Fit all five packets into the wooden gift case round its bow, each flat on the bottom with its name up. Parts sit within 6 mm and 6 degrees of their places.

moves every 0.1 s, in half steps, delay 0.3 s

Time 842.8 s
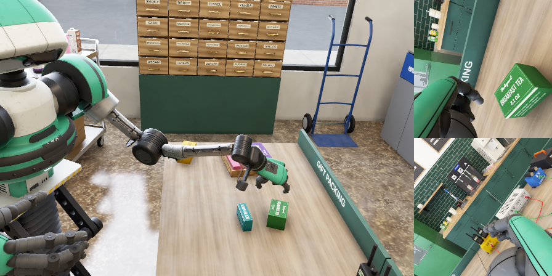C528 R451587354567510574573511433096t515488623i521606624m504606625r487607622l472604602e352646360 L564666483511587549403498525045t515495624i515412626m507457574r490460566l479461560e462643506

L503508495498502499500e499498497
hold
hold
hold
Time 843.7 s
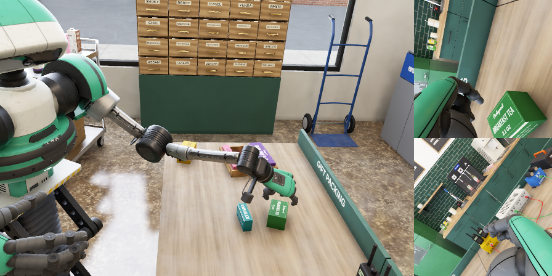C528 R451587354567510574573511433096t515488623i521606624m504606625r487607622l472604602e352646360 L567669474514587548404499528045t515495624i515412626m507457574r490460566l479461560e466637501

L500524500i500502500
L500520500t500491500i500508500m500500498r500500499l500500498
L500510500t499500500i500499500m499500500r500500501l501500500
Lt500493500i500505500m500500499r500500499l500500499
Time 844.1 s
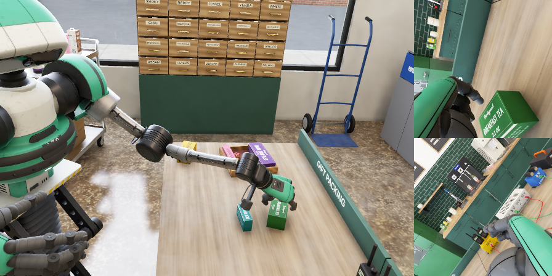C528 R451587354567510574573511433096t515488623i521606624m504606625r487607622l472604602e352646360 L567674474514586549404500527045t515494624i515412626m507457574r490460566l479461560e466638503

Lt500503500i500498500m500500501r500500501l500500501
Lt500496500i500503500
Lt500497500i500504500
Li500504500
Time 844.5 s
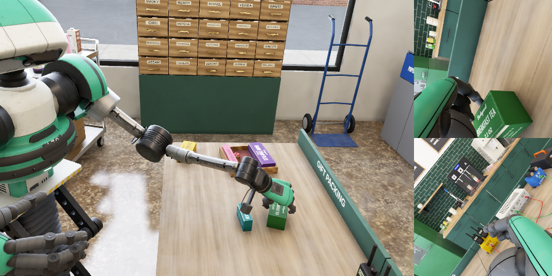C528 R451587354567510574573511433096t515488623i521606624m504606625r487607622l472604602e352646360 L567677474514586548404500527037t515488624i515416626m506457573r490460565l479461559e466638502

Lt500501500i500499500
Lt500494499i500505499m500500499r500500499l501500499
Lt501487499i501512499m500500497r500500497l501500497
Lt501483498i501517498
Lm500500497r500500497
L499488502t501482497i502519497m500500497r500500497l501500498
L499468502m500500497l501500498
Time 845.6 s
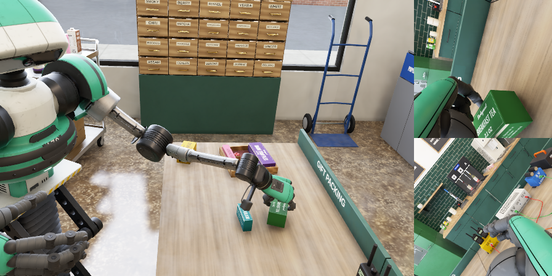C528 R451587354567510574573511433096t515488623i521606624m504606625r487607622l472604602e352646360 L567673474514586548404500528032t515485624i516420625m506457569r490460561l479461555e466638503

L475478601497536505500
L474492610497536505500
L472498613497536505500m500499498r499499499l500499499
L474498614497534505500
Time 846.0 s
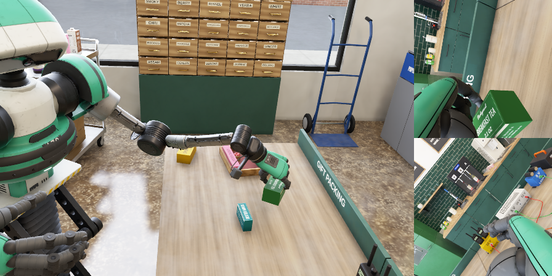C528 R451587354567510574573511433096t515488623i521606624m504606625r487607622l472604602e352646360 L564661488521587544411499546032t515485624i515420625m506457565r491460558l479460553e464641516

L474496614498534503500
L472496613496536502500m500499499r500499499l500499499
L472498613495536504500
L474498614497534505500
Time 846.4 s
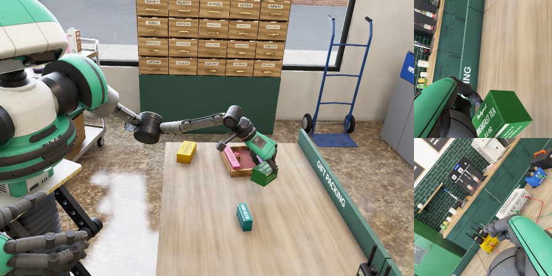C528 R451587354567510574573511433096t515488623i521606624m504606625r487607622l472604602e352646360 L559660512530589535426498567032t515485624i515420625m506456563r490459557l478459552e456642538

L474496614497534505500
L473496611497534505500e488476533
L473498611498534503500
L473500611498534503500
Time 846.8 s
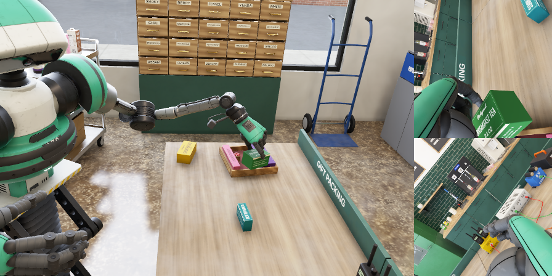C528 R451587354567510574573510433096t515488623i521606624m504606625r487607622l472604602e352646360 L554659535536590525446498584033t515485624i515420625m506455562r490458556l478458551e448638554

L474500610500530504500
L476502604500522504500
L480510582501514503500
L486518551502508501500
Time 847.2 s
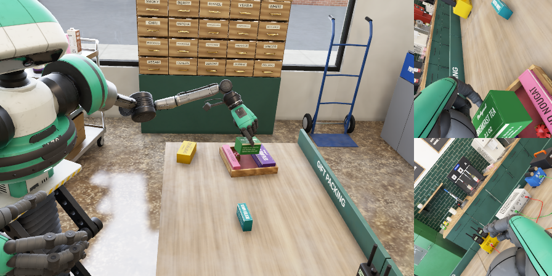C528 R451587354567510574573511433096t515488623i521606624m504606625r487607622l472604602e352646359 L549659562539591512471500596033t515485624i515420625m506455562r490458556l478458551e448629561

L494518524
hold
hold
hold
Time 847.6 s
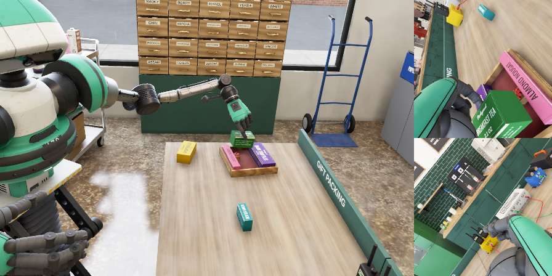C528 R451587354567510574573510433096t515488623i521606624m504606625r487607622l472604602e352646359 L546662574539592509478500598033t515485624i515420625m506455562r490458556l478458551e450625563

L498500499
L501504498497500501500
L501508498
L501508498
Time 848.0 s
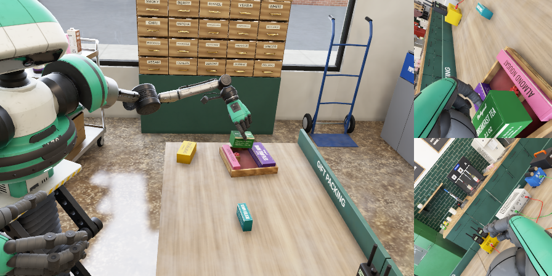C528 R451587354567510574573511433096t515488623i521606624m504606625r487607622l472604602e352646359 L546662574539592510478499598033t515485624i515420625m506455562r490458556l478458551e450624562

L500510500
L502510501
L504510500
L504510500
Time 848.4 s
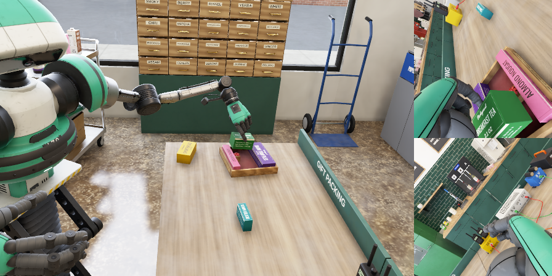C528 R451587354567510574573511433096t515488623i521606624m504606625r487607622l472604602e352646359 L547664574539592508478500598033t515485624i515420625m506455562r490458556l478458551e451625562

L502510501
L499510502
L498510503t500482497r500499500
L497508505501500498500
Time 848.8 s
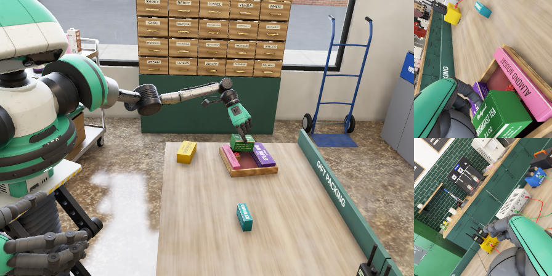C528 R451587354567510574573511433096t515488623i521606624m504606625r487607622l472604602e352646359 L547666574539592508478500598033t515485624i515420625m506455562r490458556l478458551e452624561

L497508505500500496500
L494510501503502492500
L494512498502502489500
L494512498503500488500
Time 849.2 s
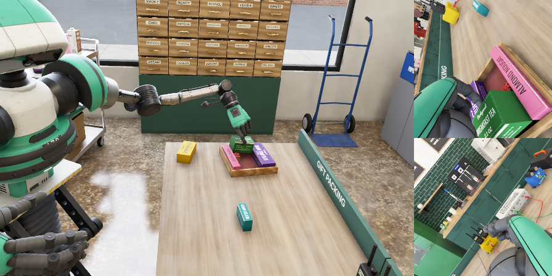C528 R451587354567510574573511433096t515488623i521606624m504606625r487607622l472604602e352646359 L547668575540591509478500598033t515485624i515420625m506455562r490457556l478458551e452625561

L494510498503500488500
L494510498502500489500
L496510500
L498512499
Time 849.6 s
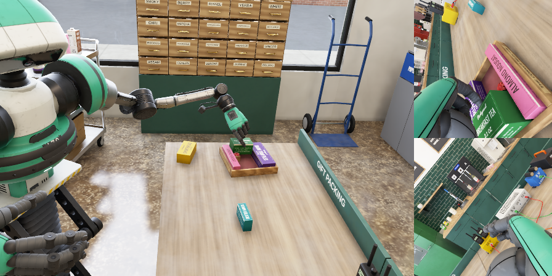C528 R451587354567510574573511433096t515488623i521606624m504606625r487607622l472604602e352646359 L546671575547588510479500598033t515485624i515420625m506455562r490457556l478458551e447629562

L500510500
L500506500
L500502500
hold
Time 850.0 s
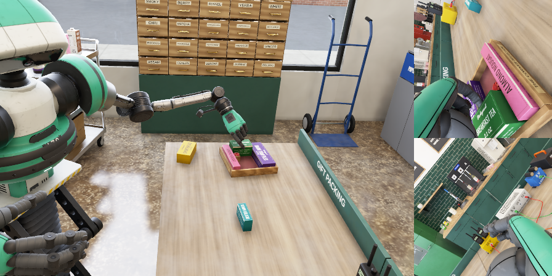C528 R451587354567510574573511433096t515488623i521606624m504606625r487607622l472604602e352646359 L545673575550586510479501598033t515485624i515420625m506455562r490457556l478458551e444632562

hold
Lt500486498i501514498
Lt500495500i501505500
Lt500501500i500499500
Lt500501500i500499500
Lt500501500i500499500
Lt500502500i500498500
Lt500504500i500496500
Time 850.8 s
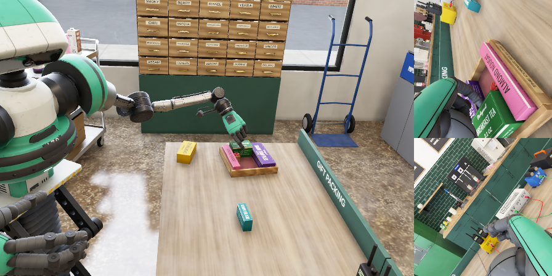C528 R451587354567510574573511433096t515488623i521606624m504606625r487607622l472604602e352646359 L545674575550586510479501598035t514487625i515418625m506455562r490457556l478458551e444632562

hold
Li500499500m500501503r500501502l500501502
Lm500502507r500503504
L500498500t500502500i500499500m500502508r500502506l501502506
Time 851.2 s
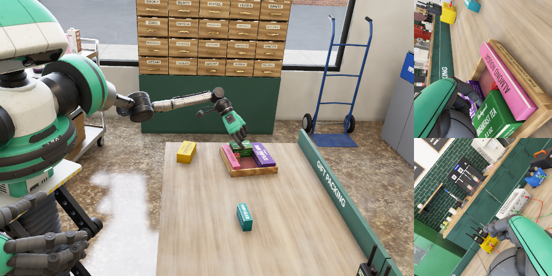C528 R451587354567510574573511433096t515488623i521606624m504606625r487607622l472604602e352646359 L545674575550586510479501598040t514490624i515415625m506455562r490457556l478458551e444632562

L496482500500498500500i500499500m500501507r500501504l500501503
L491462499500494500500t500501500m500500505r500500502l501503504
L479458496500482500500m500499504r500500502l501501503
L465464492500470500500t500502500i500498500
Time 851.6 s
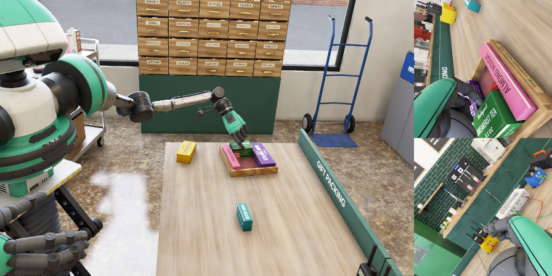C528 R451587354567510574573511433096t515488623i521606624m504606625r487607622l472604602e352646359 L545672575550586511478500598042t515492624i515414625m506457570r490460562l478460556e444632562

L454476490498464499500r500500502
L447484490497464501500r500500502l500500501
L441492488499464502500r500500502l500500501
L438498489499462502500r500500502
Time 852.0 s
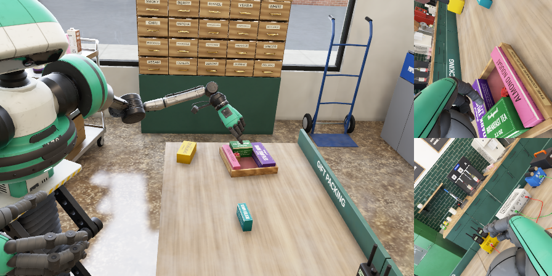C528 R451587354567510574573511433096t515488623i521606624m504606625r487607622l472604602e352646359 L540665574547586518463500593043t515493625i515413625m506456574r490460563l479461558e436635564

L438500489499462502500
L440500490498462499500
L442500491498464499500
L442502491499464502500
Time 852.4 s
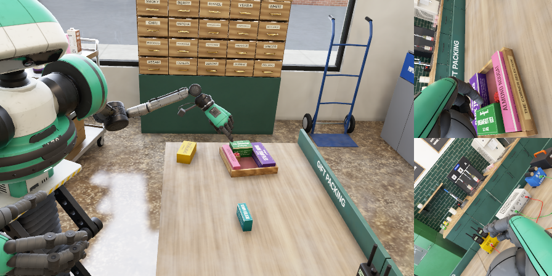C528 R451587354567510574573511433096t515488623i521606624m504606625r487607622l472604602e352646359 L527664573540587530439501579045t515494625i515412625m506456574r490460566l479461559e420644563

L443502489499462502500
L441502488499462502500
L435502489499464502500
L433506490499464502500
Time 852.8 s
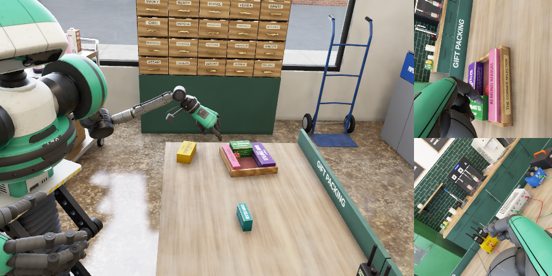C528 R451587354567510574573511433096t515488623i521606624m504606625r487607622l472604602e352646359 L513664572530587539420501560045t515494625i515412625m506456574r490460566l479461559e406650558

L435510489499464502500
L440516490499464502500
L455520492499474502500
L470524495501486503500e466496483
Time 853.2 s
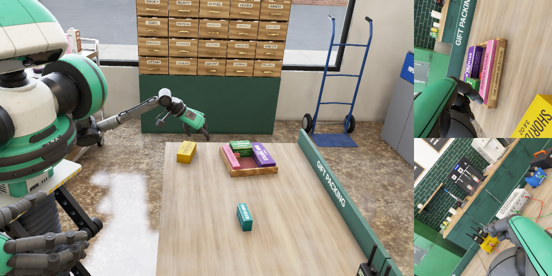C528 R451587354567510574573511433096t515488623i521606624m504606625r487607622l472604602e352646359 L499665570518587545407501536045t515494625i515412625m506456574r490460566l479461559e394654550

L484518499e477490499
Le491494503
hold
L501500498500500500500
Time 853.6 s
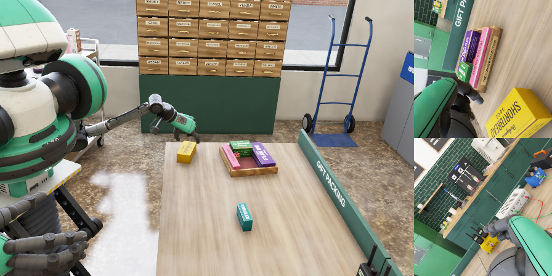C528 R451587354567510574573510433096t515488623i521606624m504606625r487607622l472604602e352646360 L490670569510588547402500520045t515494625i515412625m506456574r490460566l479461559e384655542

hold
hold
L500510500498500499500e492490512
L499522502497500501500e484482521
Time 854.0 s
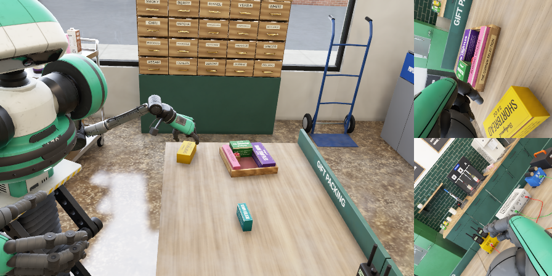C528 R451587354567510574573511433096t515488623i521606624m504606625r487607622l472604602e352646360 L489670569510588547402500520045t515494625i515412625m506456574r490460566l479461559e384655542

L499528502e485486512
L499526502t500499500i500502500e491496499
L500522500e493502493
L500520500t501493500i501508500m500500498r500500499l500500499e495502492
